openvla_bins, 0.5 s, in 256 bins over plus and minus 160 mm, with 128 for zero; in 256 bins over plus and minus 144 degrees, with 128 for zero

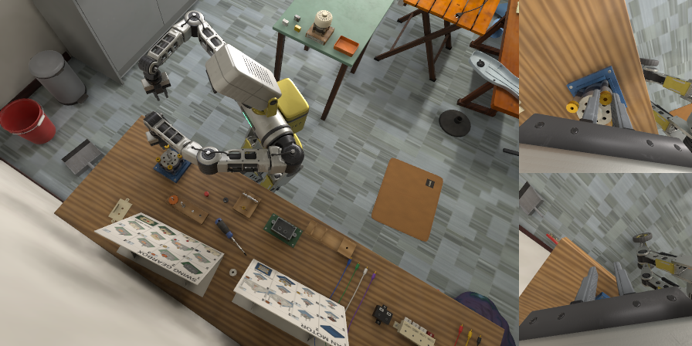R -452 -355 1457, -3 37 93, 91 -38 18, 30. L -419 -124 1419, -3 37 93, 92 -34 17, 21. Base. Camera 1394, 3 -37 -93

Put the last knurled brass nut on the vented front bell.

128 128 128 128 128 128 70 128 134 136 128 128 128 0 128 128 128
